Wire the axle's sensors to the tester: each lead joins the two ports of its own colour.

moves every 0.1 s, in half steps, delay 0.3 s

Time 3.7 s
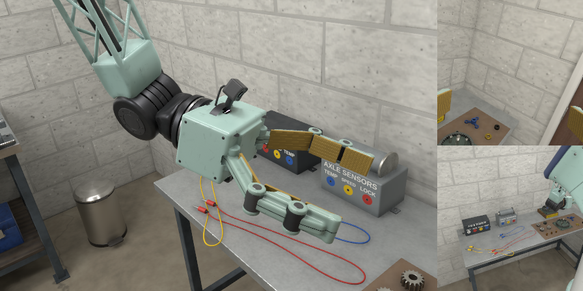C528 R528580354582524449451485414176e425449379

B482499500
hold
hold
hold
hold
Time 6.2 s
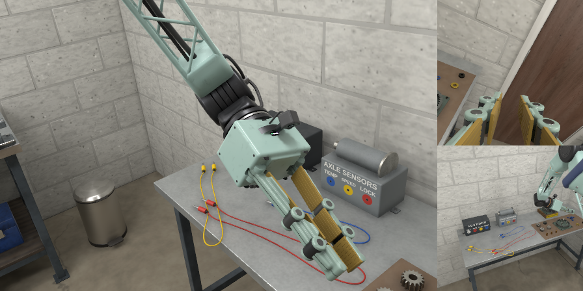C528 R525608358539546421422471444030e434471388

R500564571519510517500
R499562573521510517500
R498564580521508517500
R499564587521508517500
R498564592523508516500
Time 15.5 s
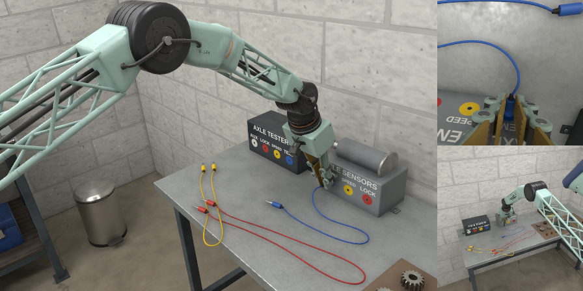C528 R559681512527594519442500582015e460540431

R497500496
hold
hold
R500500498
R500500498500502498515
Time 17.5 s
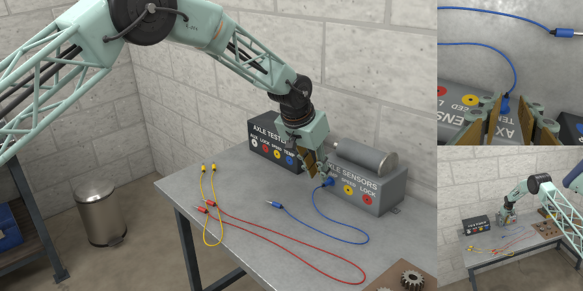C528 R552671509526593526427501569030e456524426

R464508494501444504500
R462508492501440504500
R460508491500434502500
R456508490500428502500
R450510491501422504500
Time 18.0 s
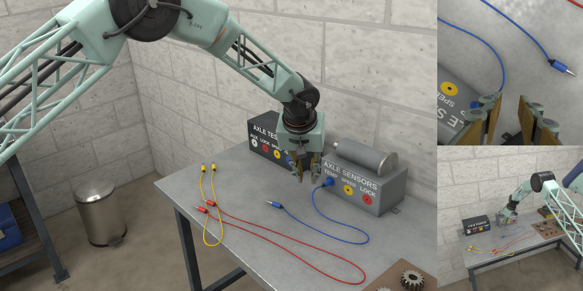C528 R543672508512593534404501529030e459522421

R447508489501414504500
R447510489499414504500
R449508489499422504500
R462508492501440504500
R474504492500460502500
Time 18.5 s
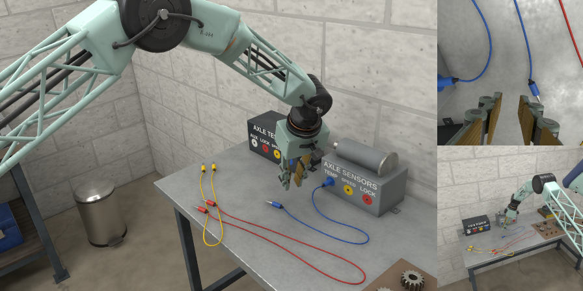C528 R531674505488593534407501464030e463527419

R487504496500478502500
hold
hold
hold
hold
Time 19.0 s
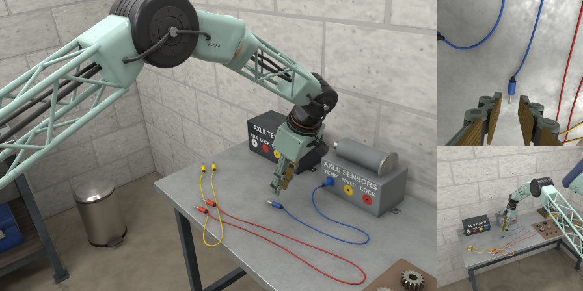C528 R522675503474593524433501425030e464534422

hold
hold
R500500502
hold
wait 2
R500520500
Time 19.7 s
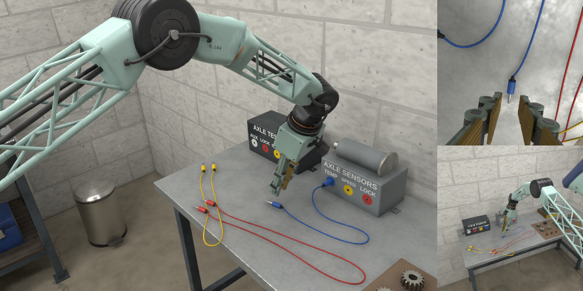C528 R522676503473593524434500425030e464535422

R500542500
R500564500
R500564500
R502552500
R502536500
R500518500
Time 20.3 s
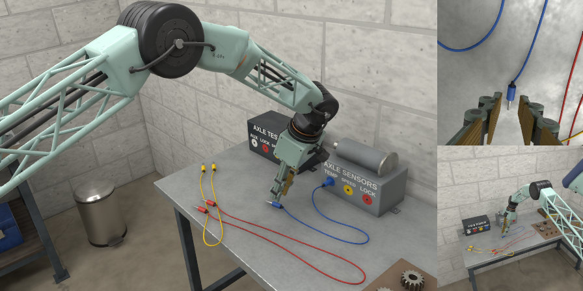C528 R522683503473593524434500425030e466540424

R500508500
hold
hold
R498504500500500500490
R498504500500500500490
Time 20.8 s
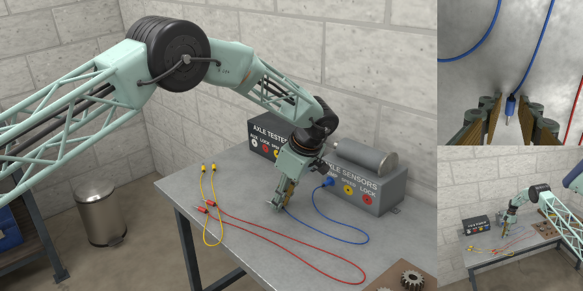C528 R523691503473593524434500425030e467546425

R500504500500500500490
hold
R500504500500500500481
hold
hold
hold
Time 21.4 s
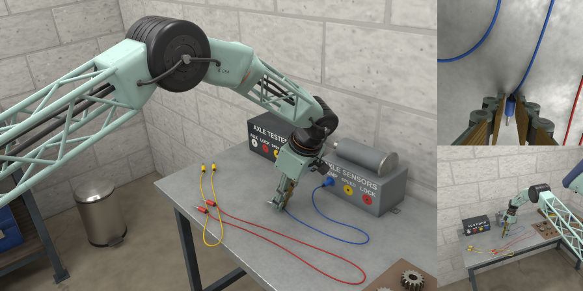C528 R523691503473593524434500425020e467546425

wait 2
R498478500
R498452502500502500500
R496418513500518500500
R493410528498536500500
R488436545498562500500
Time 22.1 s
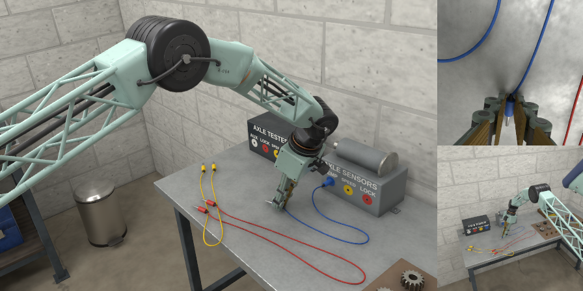C528 R523691503473593524434500425015e467545424

R484472558498578500500
R484500560500582500500
R485502555500578498500
R488502549502572498500
R490502544500562498500
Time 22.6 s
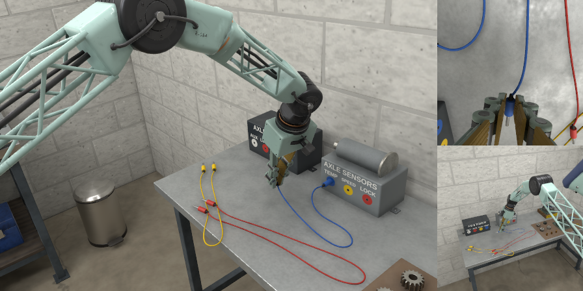C528 R521674510482593531413500451015e458526424

R490502538500556498500
R490502536500552498500
R490500534500548498500
R491502532500544498500
R493504530500542498500
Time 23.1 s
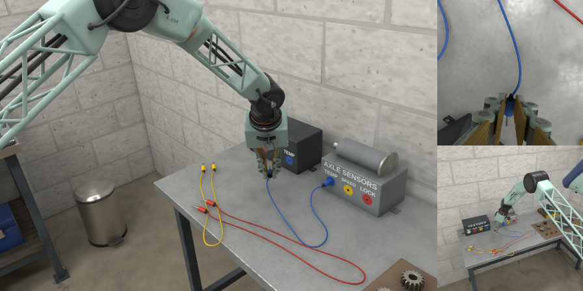C528 R517675524506593535402499518015e447519432

R493504528500542498500
R495504527500540500500
R499506531498540500500
R514516536498542500500
R525526540500542498500
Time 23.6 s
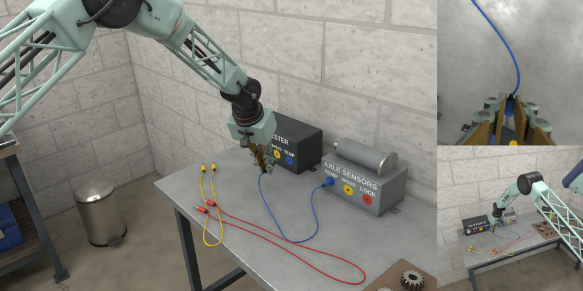C528 R515676532520593530417500555015e439519440

R530530533501532496500
R525520524501518496500
R514508512502508498500
R507504503
hold
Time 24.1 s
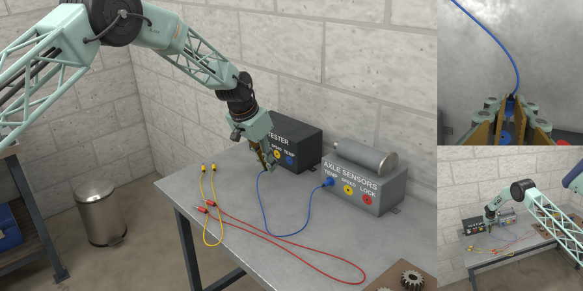C528 R519680541528594520441500580015e436531449

hold
hold
R509502505
R516502511500502500500
R521502515
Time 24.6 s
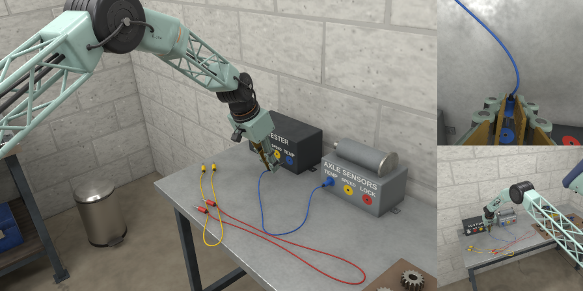C528 R520681542529593520443500582015e436533450

R519500513
R518500511
R519502513
R521500515
R521498517
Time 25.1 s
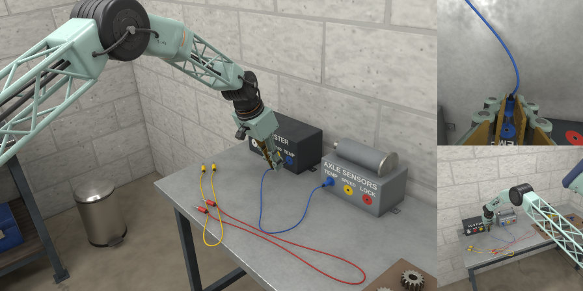C528 R524681545529594519444500583015e438538451

R525500518
R528500519
R530500521
R534500522
R527502518
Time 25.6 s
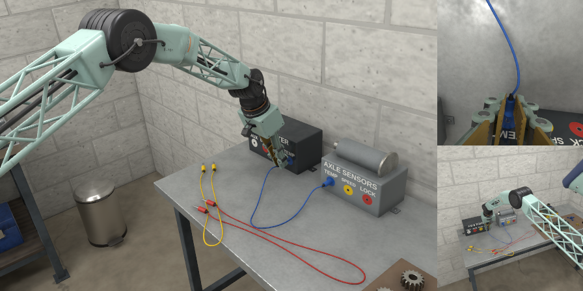C528 R529681548529594519444500583015e440544452

hold
R509502505
R500500500
R498500498
R500500498
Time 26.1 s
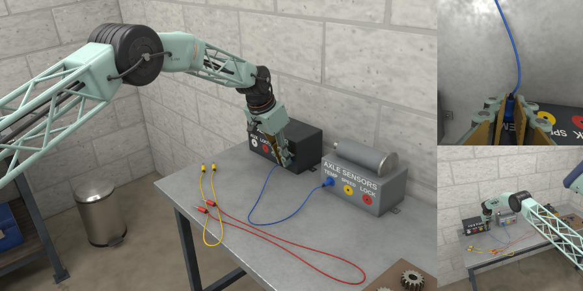C528 R532681551527595518444500583015e442551453

R502500498500502500500
hold
hold
R500500498498500502515
hold
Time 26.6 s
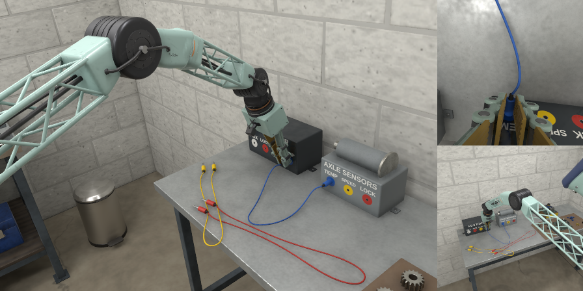C528 R532681551529594520444500583015e441547453

hold
hold
R498496500
R493478495
R484458489500496500500
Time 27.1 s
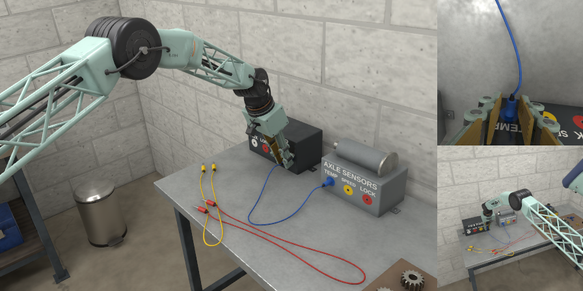C528 R532682550529594520444500583030e441547453

R464448478500482500500
R446456469498466502500
R437476464495454505500
R439492466493448507500
R439506466493446507500
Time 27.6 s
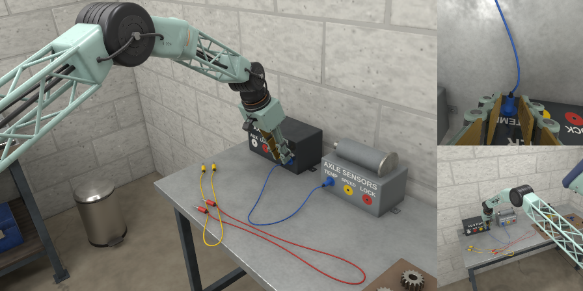C528 R528675548529593521440500580030e439537450

R437506464493444507500
R435504463491442508500
R433506463491438508500
R428506462491436506500
R421504457491430506500
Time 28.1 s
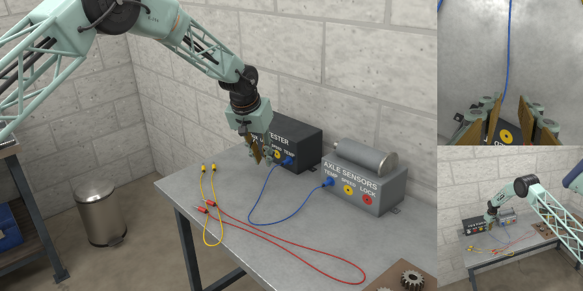C528 R512672539516595528411502546030e437522443

R414506452489424504500
R410508449488418502500
R401508446488412500500
R406508450488418500500
R419506455488430500500
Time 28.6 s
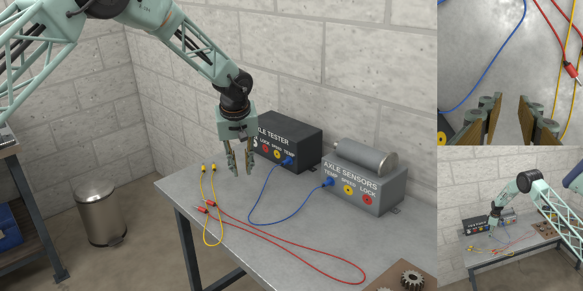C528 R493673528499597525401502487030e435514439

R442504468490448502500
R462504480494466501500
R482502489496482503500
R493500495496492503500
hold
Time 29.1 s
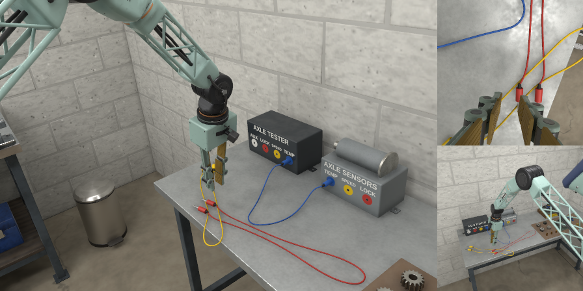C528 R471674516490599513429502430030e428507440

hold
R500522500500500502494
R500544500503500504500
R500564500
R500562498505500503500
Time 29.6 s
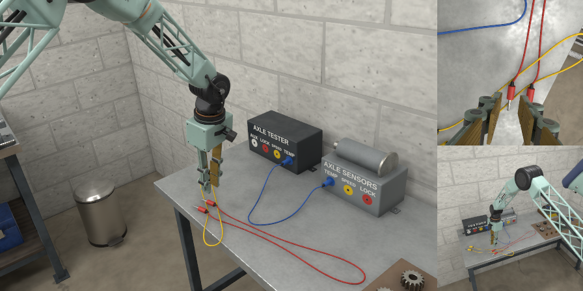C528 R469675514488599510435500424030e428507441

R500550500
R502536500
R500518500
R500510500
R500504500
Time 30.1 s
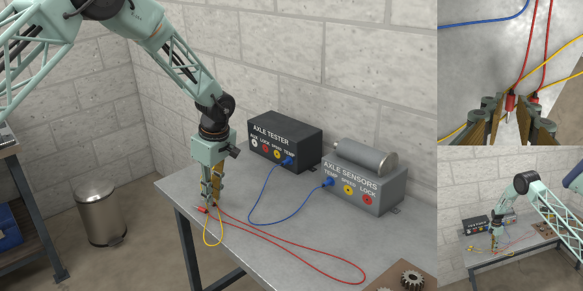C528 R469688514485598512435500424024e433516443

hold
R498500500500500500476
hold
hold
hold
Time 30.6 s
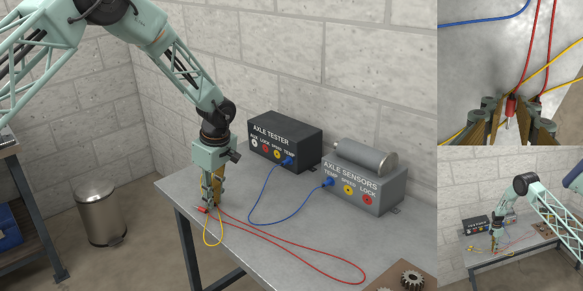C528 R469691514486598512435500424024e433518444

hold
hold
R500480500
R502456502500504500500
R508426511500514500500
R515416528498526500500
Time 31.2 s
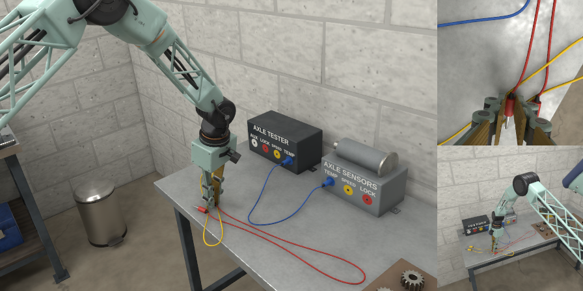C528 R469691514486598512435500424015e433518444

R525434550498546502500
R536466569498564502500
R541496574500572500500
R539504574502570498500
R539504570503568495500
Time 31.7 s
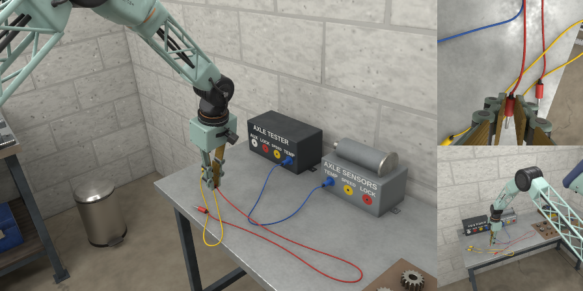C528 R472675520488598515422500438015e429509441

R537504571503568495500
R536504569503566495500
R536506567503564495500
R538506566504564497500
R536506565504564497500
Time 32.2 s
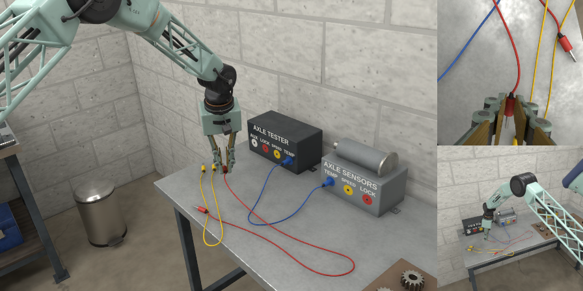C528 R481674536497598517401498489015e428519448

R536506569503564495500
R538510568501566496500
R544516565501562496500
R551528560503550495500
R547532549503536495500
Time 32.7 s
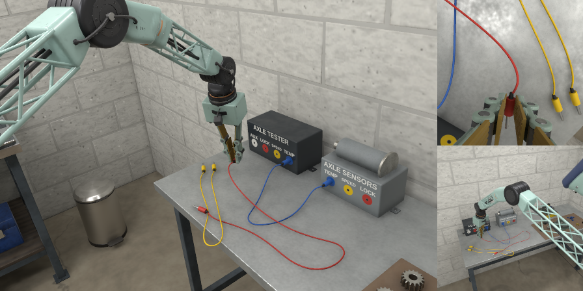C528 R491675555508598515414499551015e427533457

R536528532504522497500
R521518517504510497500
R511506506504504497500
hold
hold
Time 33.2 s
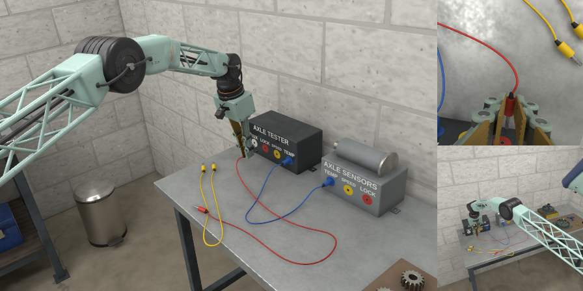C528 R502680568514599510441501580015e429560466

hold
R509502506
R518502511500502500500
R520502513
R519500513
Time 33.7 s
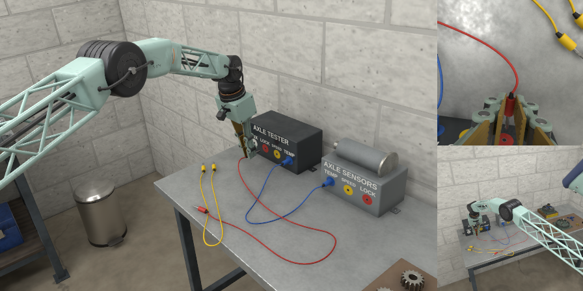C528 R503681569515598511442500581015e429561466

R519500515
R519502515
R521504517
R519502513
R514504510
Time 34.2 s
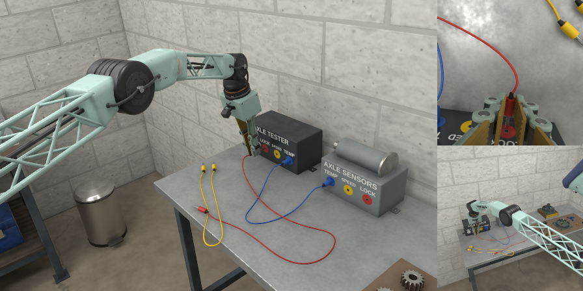C528 R508681572515598511443500582015e431574467

R507502503
R507502503e498504500
hold
hold
R502500500500502500500
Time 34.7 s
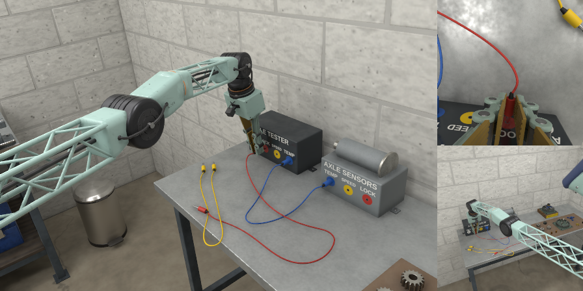C528 R511681575515598511443500582015e433595467

hold
hold
hold
R504500499
Re500498500
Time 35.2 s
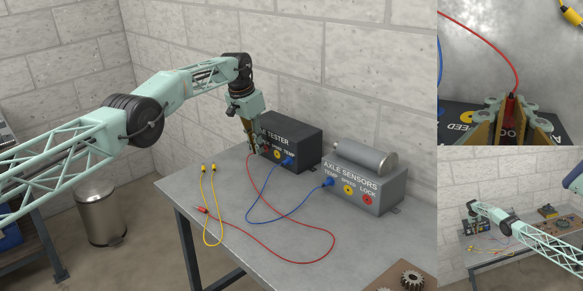C528 R511681575515598511443499582014e433594467

Re500494500
Re498490500
Re498490500
Re498490500
Re498490500
Re498490500
Re498490500
Re498490500
Re498490500
Re498490500
Re498490500
Re498490500
Re498490500
Re498490500
R504500499500500498510
R504500499500500498509
hold
R500500498500502500500
